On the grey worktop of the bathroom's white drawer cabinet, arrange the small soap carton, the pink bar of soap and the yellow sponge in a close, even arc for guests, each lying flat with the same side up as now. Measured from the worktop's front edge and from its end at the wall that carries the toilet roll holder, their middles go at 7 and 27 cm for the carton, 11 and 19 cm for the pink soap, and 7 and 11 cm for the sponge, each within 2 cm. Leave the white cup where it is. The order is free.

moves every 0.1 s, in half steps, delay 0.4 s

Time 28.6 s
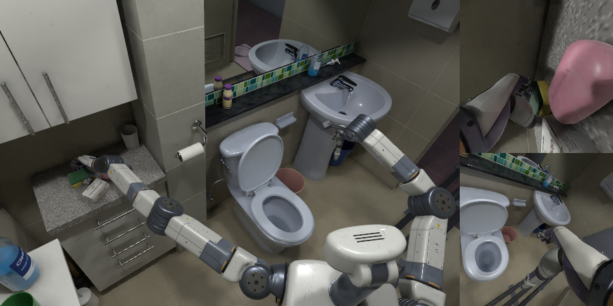C547 R612699451500600500523500597096t515488623i521606624m504606625r487607622l472604602e664684375 L354743440436573476547513413059t515491625i521417626m504417625r488418622l473416609e454706372

hold
hold
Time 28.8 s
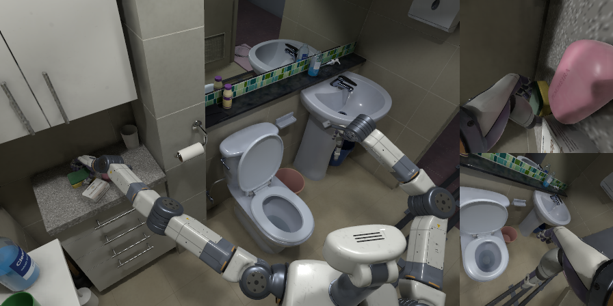C547 R612699451500600500523500597096t515488623i521606624m504606625r487607622l472604602e664684375 L354743440436573476547513413057t515491625i521418626m504420625r488421622l473418609e454706372

Lr500505500l500505500
Lt500489499i500505499m500504499
Lt501483498i500509499m500505499
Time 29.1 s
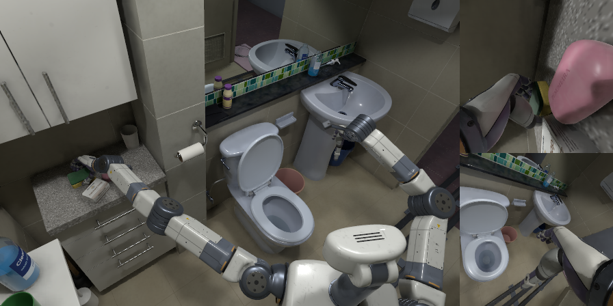C547 R612699451500600500523500597096t515488623i521606624m504606625r487607622l472604602e664684375 L354743440436573476547513413056t515490625i521419626m504420626r488421622l473419609e454706372

Lt501481498i500510499m500506499r500502500
Lt501484498i500510499m500507499r500503500l499503500
Lt500490499i500507499r500505500l499504500
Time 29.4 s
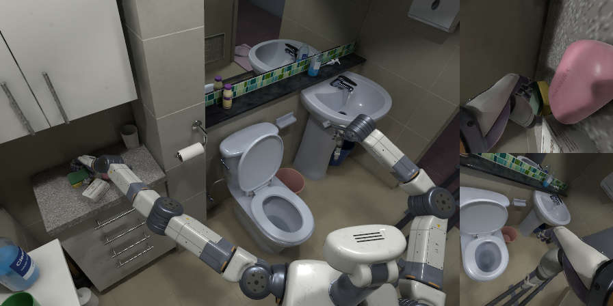C547 R612699451500600500523500597096t515488623i521606624m504606625r487607622l472604602e664684375 L354743440436573476547513413055t515490625i521419626m504420626r488422622l473420609e454706372

Lt500494499r500505500l500505500
Lt500496500i500504500m500504500r500504500l500504500
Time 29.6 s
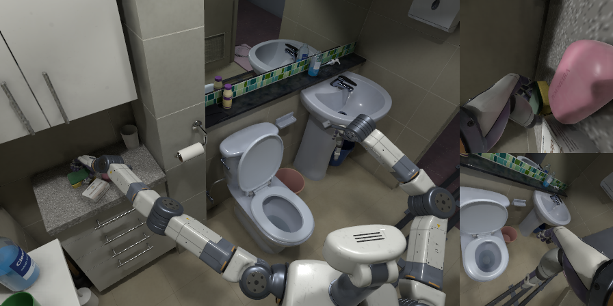C547 R612699451500600500523500597096t515488623i521606624m504606625r487607622l472604602e664684375 L354743440436573476547513413049t515486624i521421625m504422625r488425622l473424609e454706372

Lt500497500
L500498500
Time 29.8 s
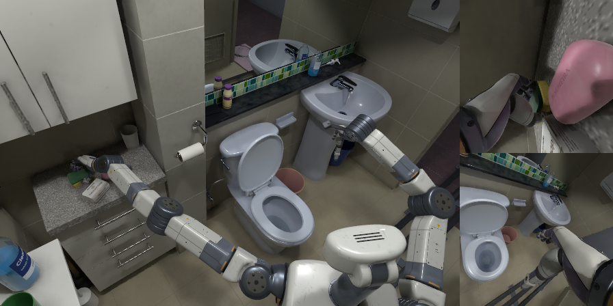C547 R612699451500600500523500597096t515488623i521606624m504606625r487607622l472604602e664684375 L354743440436573476547513413042t515480624i521424625m504423625r488426622l473424609e454706372

L503484499t501494499i500505499m500504499r500501500l500501500
L503466497t501493499
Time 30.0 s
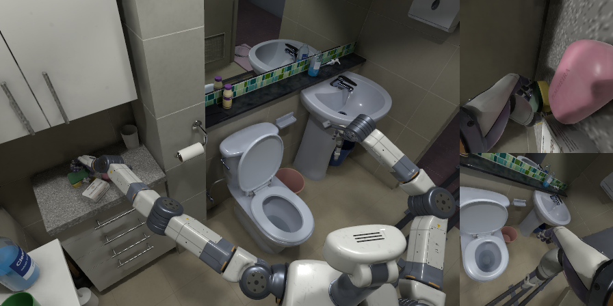C547 R612699451500600500523500597096t515488623i521606624m504606625r487607622l472604602e664684375 L354743440436573476547513413041t515481624i521425625m504425625r488430622l472427609e454706372

L506448496
L507440494
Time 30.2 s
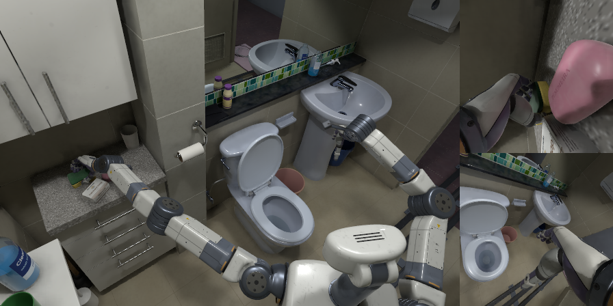C547 R612699451500600500523500597096t515488623i521606624m504606625r487607622l472604602e664684375 L354743440436573476547513413044t515483625i521425626m504425625r488432622l472430609e454706372

L509444495
L506452496498500499500
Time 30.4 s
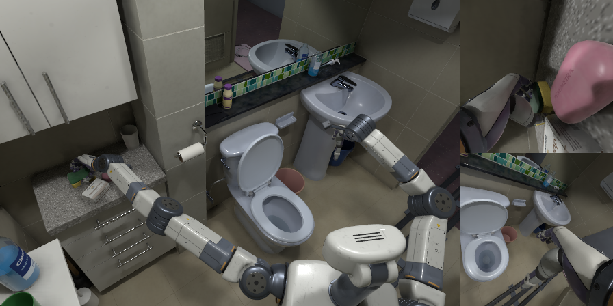C547 R612699451500600500523500597096t515488623i521606624m504606625r487607622l472604602e664684375 L354742440436573476547512413044t515484625i521425626m504426625r488432622l472430609e454705372

L503470497
hold
